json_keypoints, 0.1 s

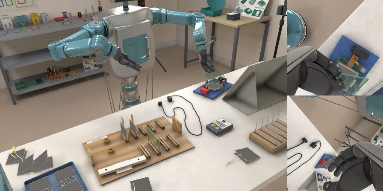R 494 -281 271, 80 42 -43, -59 70 -41, 22, tips 15 29 125, 24 65 125, 6 66 125. L 572 234 114, 86 -19 -47, 46 -8 88, 0, tips 15 -40 124, 24 -52 125, 6 -53 125. Base. Camera 1430 -988 785, -68 53 -50, 64 77 -6
{"right": {"points": [397.5, -331.4, 322.2, 505.9, -295.5, 279.5, 481.2, -266.4, 262.2], "thumb": [15.3, 28.7, 124.6], "index": [24.1, 65.3, 125.4], "middle": [6.0, 65.9, 124.9]}, "left": {"points": [468.3, 256.1, 169.9, 576.6, 232.8, 122.9, 567.4, 234.3, 105.2], "thumb": [15.3, -39.9, 124.2], "index": [24.4, -52.3, 125.2], "middle": [5.7, -52.8, 125.3]}, "base": [0.0, 0.0, 0.000]}

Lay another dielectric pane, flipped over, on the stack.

{"right": {"points": [397.5, -331.6, 322.2, 505.8, -295.7, 279.5, 481.2, -266.5, 262.2], "thumb": [15.0, 29.0, 124.2], "index": [24.0, 65.0, 125.2], "middle": [6.2, 65.6, 124.7]}, "left": {"points": [467.7, 256.2, 168.1, 576.1, 233.0, 121.0, 566.9, 234.5, 103.3], "thumb": [17.2, -58.0, 117.3], "index": [21.8, -43.2, 121.6], "middle": [5.2, -43.1, 120.4]}, "base": [0.2, -0.2, 0.000]}
